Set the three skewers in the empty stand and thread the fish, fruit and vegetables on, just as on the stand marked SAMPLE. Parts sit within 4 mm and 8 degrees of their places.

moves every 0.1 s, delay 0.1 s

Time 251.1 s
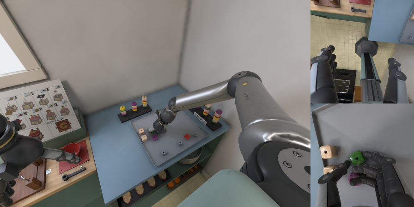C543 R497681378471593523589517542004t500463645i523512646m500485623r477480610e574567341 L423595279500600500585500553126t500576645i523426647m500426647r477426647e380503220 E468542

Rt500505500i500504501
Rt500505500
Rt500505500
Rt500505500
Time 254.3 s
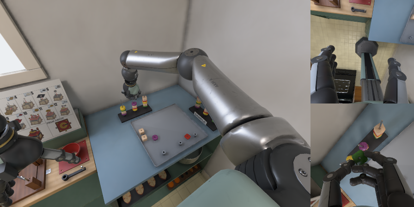C543 R459634410489593536597517484000t500472646i523514647m500485623r477480610e527550344 L424595279500600500585500553126t500576645i523426647m500426647r477426647e381503220 E468542

hold
hold
hold
R502500505
R502500511
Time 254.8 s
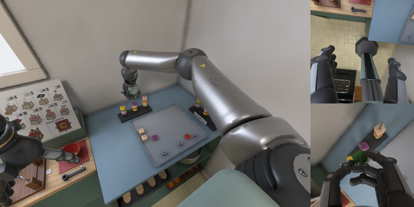C543 R459634410490593536597517484000t500472646i523514647m500485623r477480610e526550344 L424595279500600500585500553126t500576645i523426647m500426647r477426647e381503220 E468542

R502500515
R502500516
R501500511
R501499506
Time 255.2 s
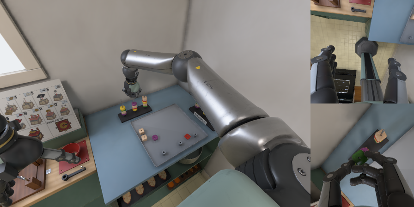C544 R460634417490593536597517484000t500472646i523514647m500485623r477480610e521552343 L424595279500600500585500553126t500576645i523426647m500426647r477426647e381503220 E468542

R502501502
R502504500
R501506498
R501506498
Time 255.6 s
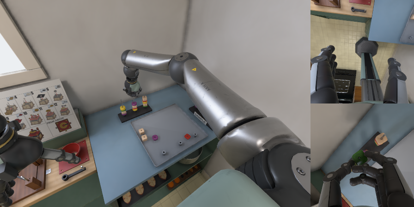C543 R460635418489593536597517484000t500472646i523514647m500485623r477480610e521553343 L424595279500600500585500553126t500576645i523426647m500426647r477426647e381503220 E468542

R501508498
R501511499
R501519498
R501527498
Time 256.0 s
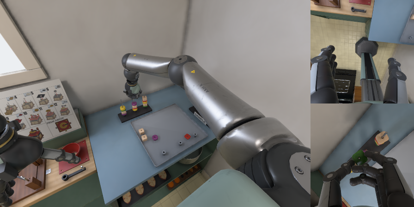C543 R460640419490593536597517484000t500472646i523514647m500485623r477480610e520557343 L424595279500600500585500553126t500576645i523426647m500426647r477426647e381503220 E468542

R502528498
R503524498
R503516497
R503509498
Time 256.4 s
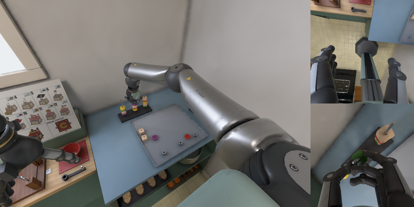C544 R460651418490593536597517484000t500472646i523514647m500485623r477480610e519562342 L424595279500600500585500553126t500576645i523426647m500426647r477426647e381503219 E468542

hold
hold
Ri500498500
Ri500497500
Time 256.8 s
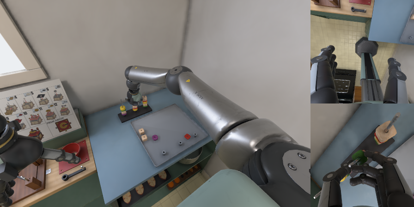C543 R460654418489593536597517484000t500472646i523514647m500485623r477480610e519563342 L424595279500600500585500553126t500576645i523426647m500426647r477426647e381503220 E468542

Ri500496499
hold
Rt500493500
Rt500492501i500496498
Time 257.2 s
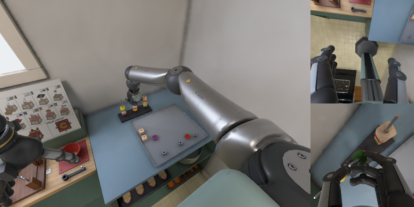C544 R460654418489593536597517484000t500472646i523514647m500485623r477480610e519563342 L424595279500600500585500553126t500576645i523426647m500426647r477426647e381503220 E468542

R501499498t500492501i500496498
Rt500492500i500498499
Rt500495499i500501501
Ri500502501
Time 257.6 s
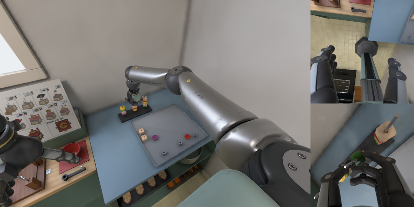C544 R460654418489593536597517484005t500462646i523510645m500485623r477480610e519563342 L424595279500600500585500553126t500576645i523426647m500426647r477426647e381503220 E468542

Ri500502501
Rt500499499
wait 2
R504496492
R508494485
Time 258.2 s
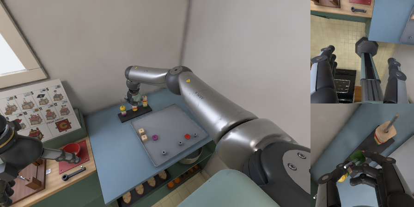C544 R461654417490593536597517484007t500460645i523512647m500485623r477480610e521563343 L424595279500600500585500553126t500576645i523426647m500426647r477426647e381503219 E468542

R512492478
R514492469
R516497460500499500500
R517503453500498500500
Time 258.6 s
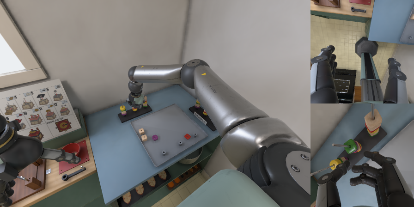C544 R467652404489593536597517485007t500460645i523512647m500485623r477480610e536558346 L424595279500600500585500553126t500576645i523426647m500426647r477426647e381503219 E468542

R517507449499498500500
R516509449499498500500
R516511448499497500500e522503499
R516512449500497500500e519502500
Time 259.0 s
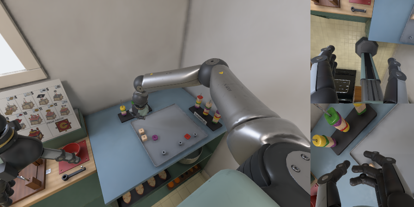C543 R473655385488593536598517487007t500460645i523512647m500485623r477480610e547559346 L423594279500600500585500553126t500576645i523426647m500426647r477426647e381503220 E468542

R515512450500497500500
R515512451499497500500
R513512459
R510512467500499500500
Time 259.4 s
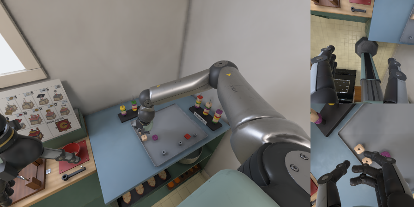C543 R480662362486593535598518492007t500460645i523512647m500485623r477480610e556561346 L423594279500600500585500553126t500576645i523426647m500426647r477426647e381503220 E468542

R506509478
R504507487
R502506493
R501505498
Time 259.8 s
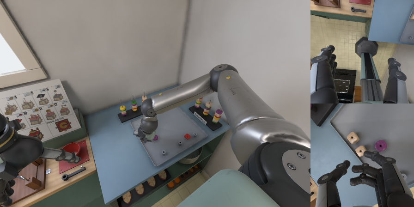C543 R482666356486593535598518492007t500460645i523512647m500485623r477480610e556564346 L423594279500600500585500553126t500576645i523426647m500426647r477426647e381503220 E468542

R500502499
hold
hold
hold
R500504503
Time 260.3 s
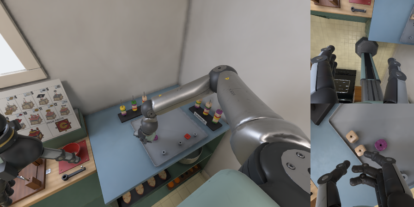C543 R482666355486593535598518492007t500460645i523512647m500485623r477480610e556564346 L423594279500600500585500553126t500576645i523426647m500426647r477426647e381503220 E468542

R500510508
R501516510
R500519510
R500517505
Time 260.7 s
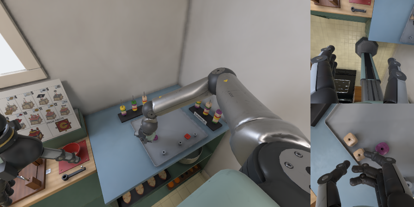C543 R482673360486593535598517492007t500460645i523512647m500485623r477480610e556568345 L423594279500600500585500553126t500576645i523426647m500426647r477426647e381503220 E468542

R500513500
R500508499
R500504499
hold
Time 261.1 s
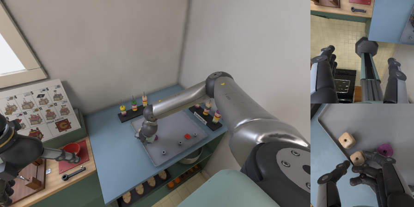C543 R482678360486593535598517492007t500460645i523512647m500485623r477480610e555570345 L423594279500600500585500553126t500576645i523426647m500426647r477426647e381503220 E468542

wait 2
R501499499
Rt500506500
Rt500505500
hold
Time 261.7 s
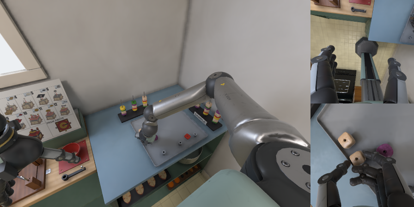C543 R482678360486593535598518492004t500463645i523512647m500485623r477480610e555570345 L423594279500600500585500553126t500576645i523426647m500426647r477426647e381503220 E468542

Rt500504501
Rt500504501
Rt500504500
Rt500505500
Rt500505500
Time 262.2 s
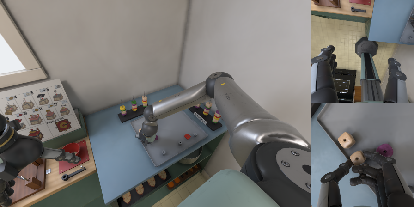C543 R482678360486593535598518492000t500467646i523512647m500485623r477480610e555570345 L423594279500600500585500553126t500576645i523426647m500426647r477426647e381503220 E468542

Rt500505500
Rt500505500
Rt500506499
hold
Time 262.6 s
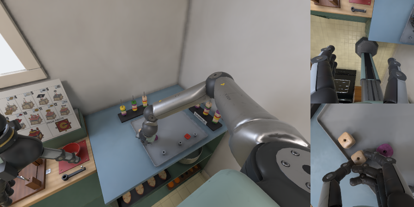C543 R482678360486593535598518492000t500472646i523513647m500485623r477480610e555570345 L423594279500600500585500553126t500576645i523426647m500426647r477426647e381503220 E468542

Ri500499499
hold
Ri500497499
R500500499i500496499
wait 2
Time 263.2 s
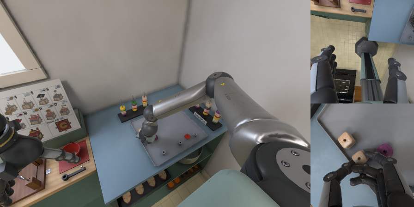C543 R482678360486593535598518492000t500474645i523514647m500485623r477480610e555570345 L423594279500600500585500553126t500576645i523426647m500426647r477426647e381503220 E468542

R500493500e497494501
R498485501
R492477507
R485471513
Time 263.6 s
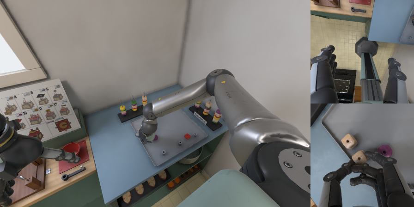C543 R480672362486593535598518492000t500474645i523514647m500485623r477480610e554566345 L423594279500600500585500553126t500576645i523426647m500426647r477426647e381503220 E468542

R478469520
R473467526
R470467528
R470469528
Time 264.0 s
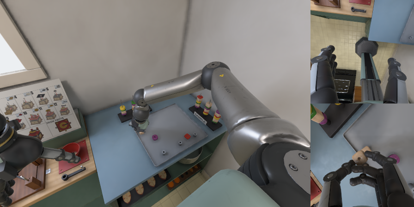C543 R469658373486593535598518492000t500474645i523514647m500485623r477480610e547560346 L423594279500600500585500553126t500576645i523426647m500426647r477426647e381503220 E468542

R469469528
R469468529
R470469528
R470470528
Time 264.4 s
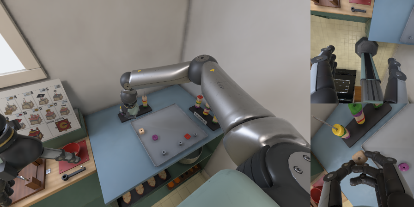C543 R456645386486593535598518492000t500474645i523514647m500485623r477480610e534554346 L423594279500600500585500553126t500576645i523426647m500426647r477426647e381503220 E468542

R472473525
R476476522
R483481517
R488486511
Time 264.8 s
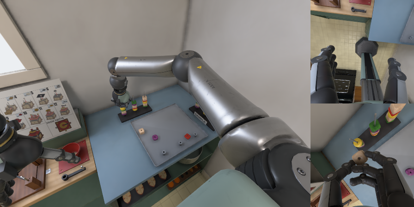C543 R445634396486593535598518492000t500474645i523514647m500485623r477480610e521551343 L424594279500600500585500553126t500576645i523426647m500426647r477426647e381503220 E468542

R493491507
R495493505500500500500
R497495503
R498497501
